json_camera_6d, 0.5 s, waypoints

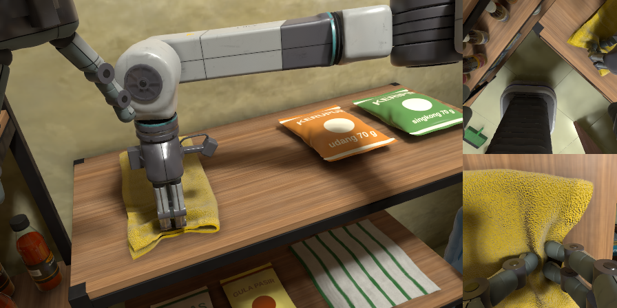R -98 100 572, 4 87 50, 29 47 -84, 5, tips 0 -11 147, 12 12 148, -12 10 148. L -152 -12 320, 9 85 51, 52 -48 71, 126, tips 0 75 145, 12 -74 147, -12 -74 147. Camera 1244, -9 -85 -51
{"right": {"position": [-0.098, 0.100, 0.572], "rotation": [0.957, -0.173, 0.233, 0.288, 0.466, -0.837], "gripper": 0.005, "thumb": [0.000, -0.011, 0.147], "index": [0.012, 0.012, 0.148], "middle": [-0.012, 0.010, 0.148]}, "left": {"position": [-0.152, -0.012, 0.320], "rotation": [-0.850, -0.204, 0.485, 0.519, -0.479, 0.708], "gripper": 0.126, "thumb": [0.000, 0.075, 0.145], "index": [0.012, -0.074, 0.147], "middle": [-0.012, -0.074, 0.147]}}

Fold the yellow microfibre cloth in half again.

{"right": {"position": [-0.099, 0.101, 0.578], "rotation": [0.957, -0.174, 0.232, 0.287, 0.468, -0.836], "gripper": 0.000, "thumb": [0.000, 0.015, 0.132], "index": [0.012, -0.008, 0.138], "middle": [-0.012, -0.013, 0.137]}, "left": {"position": [-0.152, -0.012, 0.320], "rotation": [-0.850, -0.204, 0.485, 0.519, -0.479, 0.708], "gripper": 0.126, "thumb": [0.000, 0.075, 0.145], "index": [0.012, -0.074, 0.147], "middle": [-0.012, -0.074, 0.147]}}
